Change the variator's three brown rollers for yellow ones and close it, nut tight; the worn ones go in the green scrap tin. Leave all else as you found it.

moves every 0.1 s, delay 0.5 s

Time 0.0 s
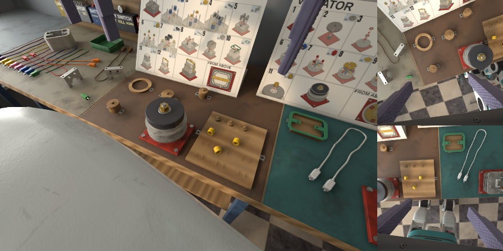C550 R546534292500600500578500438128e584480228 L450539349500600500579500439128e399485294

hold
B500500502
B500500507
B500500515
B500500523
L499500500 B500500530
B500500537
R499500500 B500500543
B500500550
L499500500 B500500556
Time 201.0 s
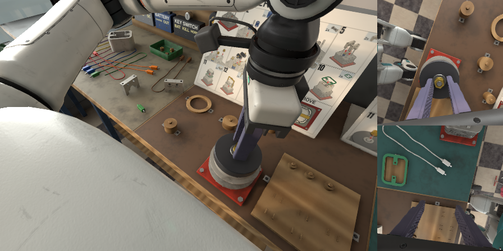C550 R589569256500600500438500422070e616505186 L526576298500600500518500598031e465522340

L500500500500481500500
L500500500500461500500
L500500500500449500500e496490499
L500500500500444499500
L500500500500442500500e496488498
L500500500500441500500
L500500500500441500500
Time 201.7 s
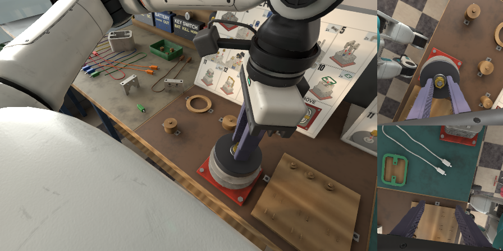C550 R589569256500600500438500422070e616505186 L526576297500600500491500600031e465521340

L500500500500441500500e496487497
L500500500500441500500
L500499500500441500500
L500500500500441500500e497487496
L500500500500440500500
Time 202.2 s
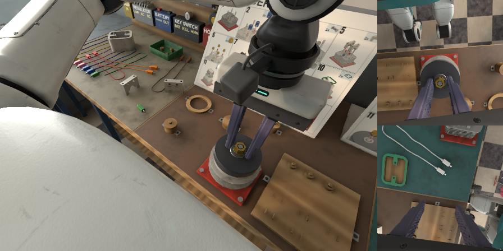C550 R589570256500600500438500422070e616505186 L526576297500600500408500539031e463515339

L500500500500441500500e497486495
L500500500500441500500
L500500500500441500500e497485494
L500500500500441500500
L500500500500441500500
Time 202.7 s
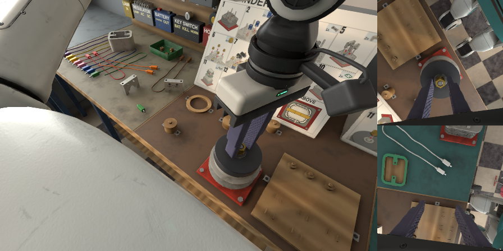C550 R589569256500600500438500422070e616505186 L526576297500600500425500434031e462508337

L500500500499441500500e497485492
L500500500500441499500
L500499499500441499500
L500500499500441500500e498483490
L500500500499441500500
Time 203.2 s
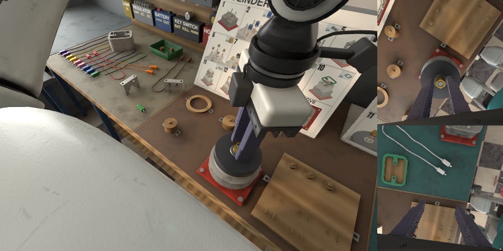C550 R589569256500600500438500422070e616505186 L526576297500600500525500403031e461501333

L500500500500443500500e498483488
L500500500500449500478
L500499500500466500500
L500500500500483500500
hold
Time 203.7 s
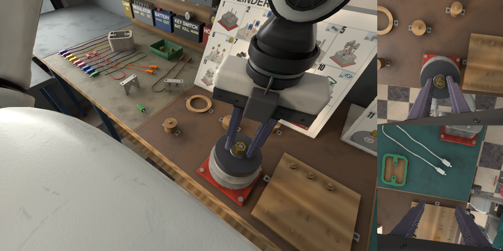C550 R589569256500600500438500422070e616505187 L526576297500600500598500479031e459491328

L500500500
hold
hold
hold
hold
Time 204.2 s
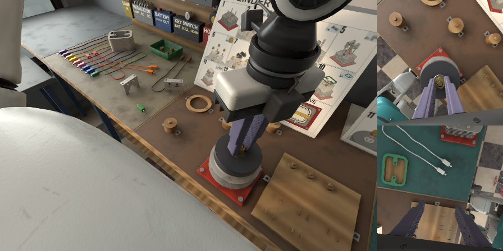C550 R589569256500600500438500422070e616505186 L526576297500600500594500533018e459487325

L500500500500517500500
L500500500500535500500e500509508
L500500500500547500500
L500500500500552500500e500514510
L500500500500554500500
L500500500500554500500
L500500500500554500500e501514509
L500500500500554500500
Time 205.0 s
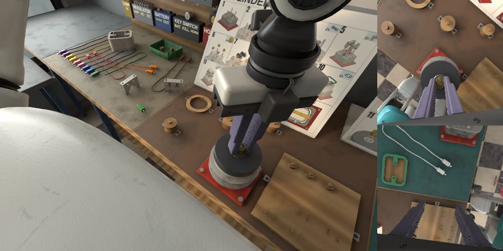C550 R589569256500600500438500422070e616505186 L526576297500600500600500499018e459491328

L500500500500555500500
L500500500500555500500e502513506
L500500501500555500500
L500500501500554500500
L500500501501554500500e502511505
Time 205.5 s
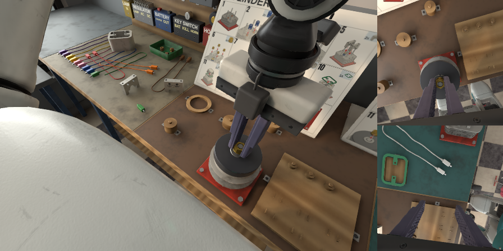C550 R589569256500600500438500422070e616505186 L526576297500600500552500415018e460499333

L500500501501555500500
L500500501500555500500
L500500501500554500500e503510503
L500500501501554500500
L500500501501555500500
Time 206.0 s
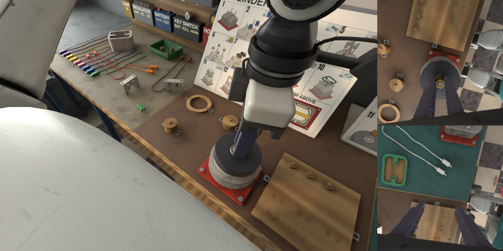C550 R589569256500600500438500422070e616505186 L526576297500600500454500411018e461506336

L500500501501555500500e502510503
L500500501500554499500
L500500501500554499500
L501500501501555499500e502508502
L501500501501555499500
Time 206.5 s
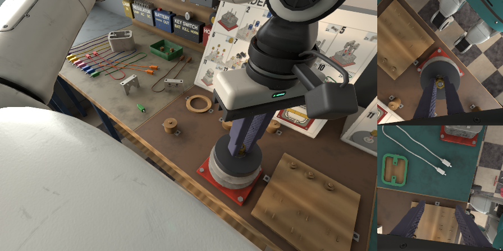C550 R589569256500600500438500422070e616505187 L526576297500600500400500493018e463513338

L501499501501554499500
L501499501500552499500e502508501
L501499501500548499513
L501499501500532499500
L501499501500516499500
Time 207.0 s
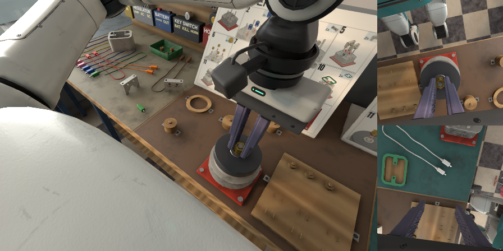C550 R589569257500600500438500422070e616505187 L526576297500600500442500582018e464519340

L501499501500506499500
hold
L500500499500500500500
hold
hold
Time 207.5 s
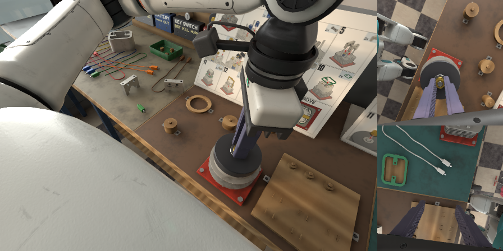C550 R589570256500600500438500422070e616505187 L526576297500600500517500599020e465523340

hold
L500500500500481500500
L500500500500461500500e497491499
L500500500500450500500
L500500500500444500500
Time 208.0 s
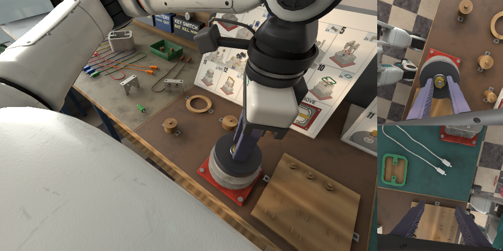C550 R589570256500600500438500422070e616505186 L526576297500600500520500598031e465523340

L500500500500441500500e497489498
L500500500500441500500
L500500500500441500500e497487497
L500500500499441500500
L500500500500441499500
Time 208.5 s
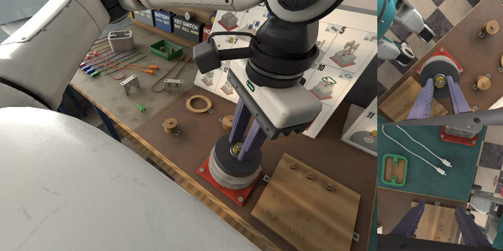C550 R589570256500600500438500422070e616505186 L526576297500600500453500588031e465519340

L500500500500441500500e497486496
L500500500500441500500
L500500500500441500500
L499500499500441500500e497487495
L500500500500441500500
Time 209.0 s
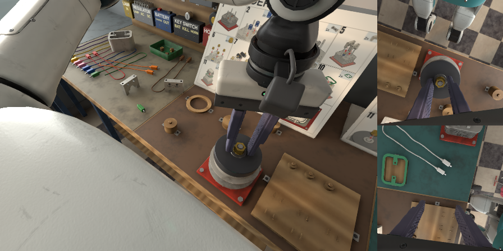C550 R589569256500600500438500422070e616505186 L526576297500600500400500497031e463513338

L500500500500441500500e497485494
L500500500499441500500
L500500500500441500500
L500500500500441500500e498484492
L500500500500441499500
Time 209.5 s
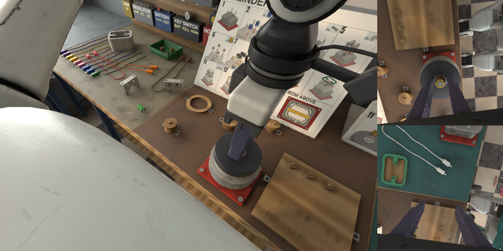C550 R589569256500600500438500422070e616505186 L526576297500600500458500409031e461505336

L500500500500441499500
L500500500500441500500e498483490
L500499500500441500500
L500499500500443500500
L500500500499449500478e499485489
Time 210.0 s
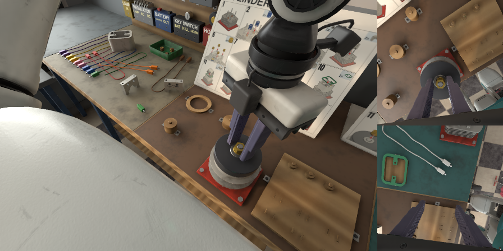C550 R589569256500600500438500422070e616505187 L526576297500600500563500422031e460497332

L500500500500466500500
L500500500500483499500
hold
L500500500500499500500
hold
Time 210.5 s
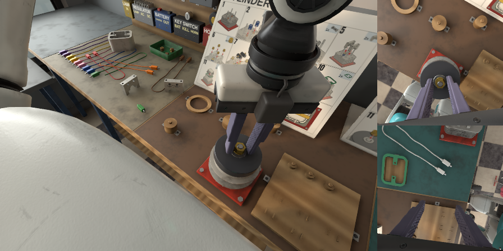C550 R589569256500600500438500422070e616505186 L526576297500600500599500517031e459489326

hold
hold
hold
L500500500500519500500
L500500500500539500500
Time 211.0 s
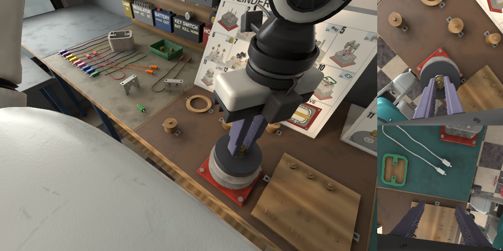C550 R589569256500600500438500422070e616505186 L526576297500600500595500532018e459487325

L500500500500550500500e501515511
L500500500500556500500
L500500500500559500500e502516510
L500500500500559500500
L500500500500559500500
L499500500500559500500e502514507
L499500500500559500500
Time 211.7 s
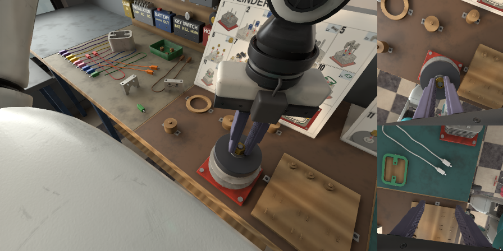C550 R589569256500600500438500422070e616505186 L526576297500600500593500463018e459494330

L499500500501559500500
L499500501501559500500e503513505
L499500501501559500500
L499500501501559500500e503512504
L499500501501559500500
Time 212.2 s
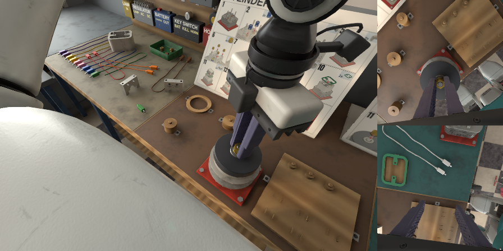C550 R589569256500600500438500422070e616505187 L526576297500600500508500400018e460502334

L500500501501559500500e503511504
L500500502501559500500
L500500502501560500500e502510503
L500500502501559500500
L500500502501559500500
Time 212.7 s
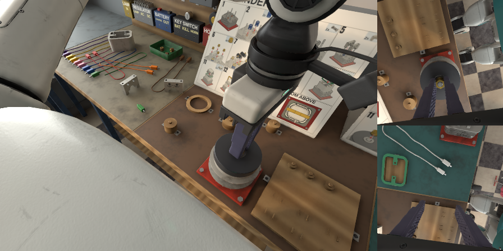C550 R589569256500600500438500422070e616505186 L526576297500600500415500448018e462510337

L501500502501559500500e502510503
L501500502501559500500
L501500502501559499500
L501500501500557499500e502508501
L501500501500551500513
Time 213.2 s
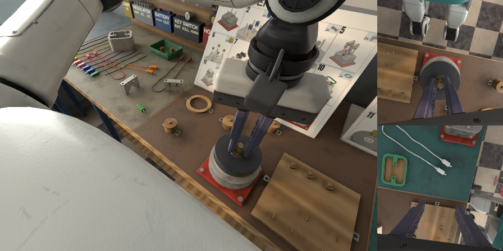C550 R589569256500600500438500422070e616505187 L526576297500600500416500554018e464517339

L501500501500534500500
L501500501500517499500
L501500501500506499500
L501500499500502500500
hold
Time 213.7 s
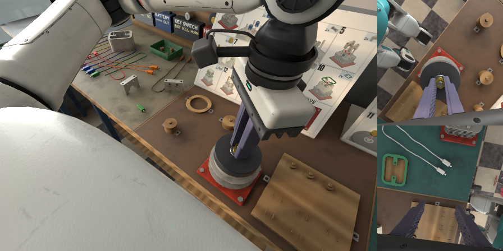C550 R589570256500600500438500422070e616505187 L526577297499600500505500600018e465522340

L500500500
hold
hold
hold
L500500500500481500500
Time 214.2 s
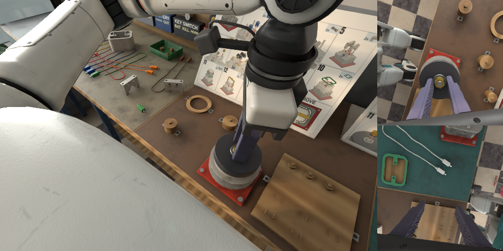C550 R589570256500600500438500422070e616505186 L526577297500600500521500598031e466523340

L500500500500461500500e498493499
L500500500500449500500
L500500500500444500500e497488498
L500500500500442500500
L500500500500441499500
L500500500500441500500e497487497
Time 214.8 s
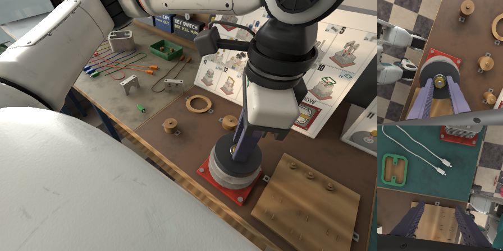C550 R589570256500600500438500422070e616505186 L526577297500600500502500600031e465522340

L500500500500441500500
L500499499500441500500
L500500500500441500500e496488497
L500500500500440500500
L500499500500440500500
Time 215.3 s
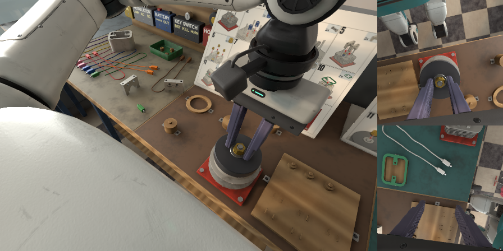C550 R589570256500600500438500422070e616505186 L526577297500600500414500551031e464516339

L500500500500441499500e496487496
L500500500500441499500
L500500500500441500500e497485494
L500500500499441500500
L500500500499441500500
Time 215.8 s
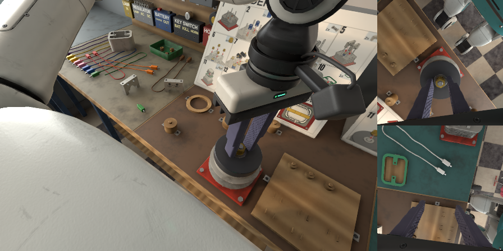C550 R589569256500600500438500422070e616505186 L526576297500600500417500445031e462509337

L500500500500441500500e498484493
L500500500500441500500
L500500499500441500500e498483491
L499500499500441500500
L500500500500442500500
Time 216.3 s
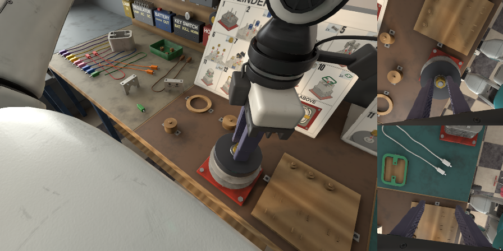C550 R589569256500600500438500422070e616505186 L526576298500600500512500401031e460502334

L500500500500444500500e498484489
L500500501500449500478
L500499500500465499500
L500500500500483499500
L500500500500494500500
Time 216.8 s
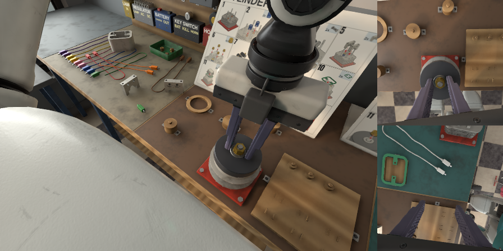C550 R589570256500600500438500422070e616505187 L526577297500600500594500467031e460493329

hold
hold
hold
hold
L500500500500518500500
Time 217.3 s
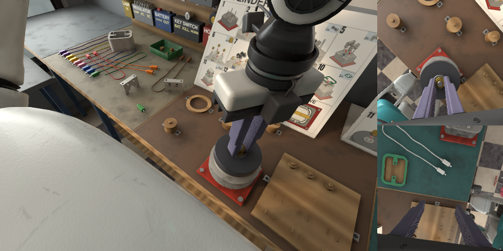C550 R589569256500600500438500422070e616505186 L526576297500600500595500531018e459488326

L500500500500537500500e500509507
L500500500500549500500
L500500500500554500500
L500500500500556500500e502515510
L500500500500556500500
L500500500500557500500
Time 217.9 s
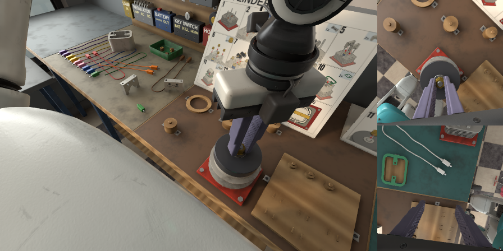C550 R589569256500600500438500422070e616505186 L526576297500600500600500505018e459490327

L500500500500557500500e502514507
L500500501500557500500
L500500501500556500500
L500500501501556500500e503513505
L500500501501557500500
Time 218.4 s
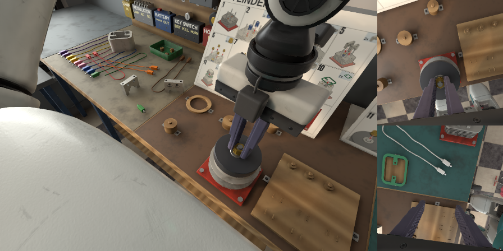C550 R589570256500600500438500422070e616505186 L526577297500600500555500416018e460500333

L500500501501557500500e503510503
L500500501501557500500
L500500501501556500500
L500500501501556500500e503510503
L500500501501557500500
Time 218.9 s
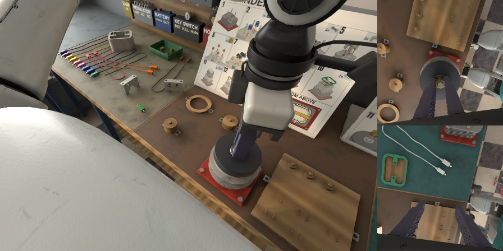C550 R589570256500600500438500422070e616505186 L526577297500600500453500411018e461507336

L500500501501557500500
L500500501501554500500e502510503
L500500501501550500500
L500500501501541500500
L501500501500531500500e501504501
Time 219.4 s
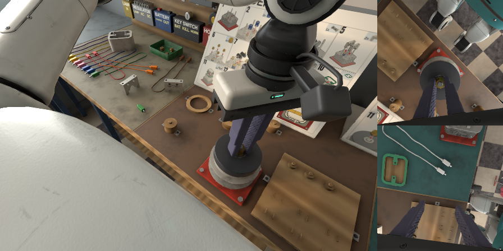C550 R589569257500600500438500422070e616505187 L526577297500600500400500498018e463513338

L501500501500524500500
L501500501500521500500
L500500501501521499500
L500500501501520499500
L500500501500513500500
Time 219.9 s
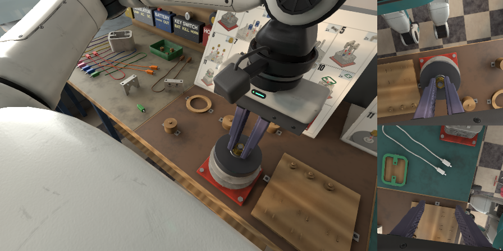C550 R589569256500600500438500422070e616505187 L526577297500600500427500569018e464518339

L499500500500506501500
hold
hold
L499500500500502500512
hold
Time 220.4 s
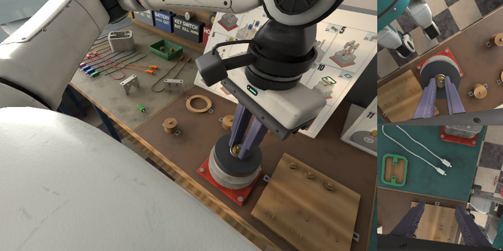C550 R589569256500600500438500422070e616505187 L526577297500600500455500590020e464520340

hold
hold
L500498499
L500496500
L500491500
L500486500
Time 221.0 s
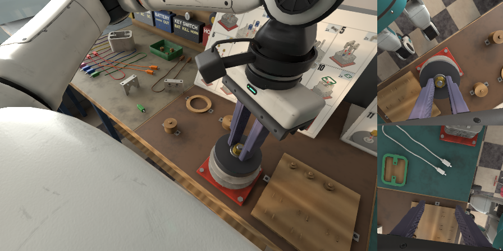C550 R589569256500600500438500422070e616505186 L526577298500600500457500590032e465520340

L495485504500499500539e494489498
L486488510
L474492520500498500500
L464496529500497500500
L457498534500496501500
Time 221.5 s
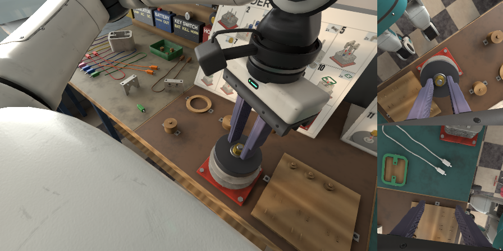C550 R589569256500600500438500422070e616505186 L526573298500600500458500591032e465519339

L454499536500496501500
L453500537500496501500e440512493
L453501537501496501500e442511488
L453501537501496500500e446512483
L453501537500496501500e452513481
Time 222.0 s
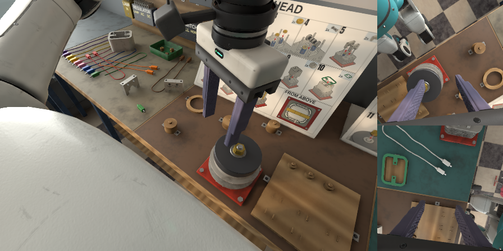C550 R589569256500600500438500422070e616505186 L511569309500600500454500589071e445520341

L456501534500496501500e459511480
L463501530501496501500
L472500523501497501500
L482499515500497501500
L490500508
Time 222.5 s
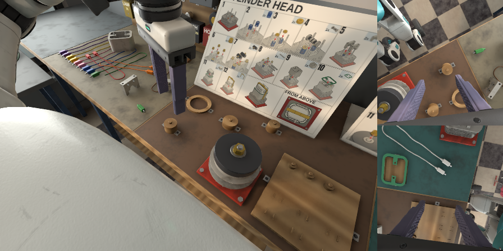C550 R589569256500600500438500422070e616505186 L485569329501600499447501585071e414527334

hold
L500500500501500500500
hold
hold
hold
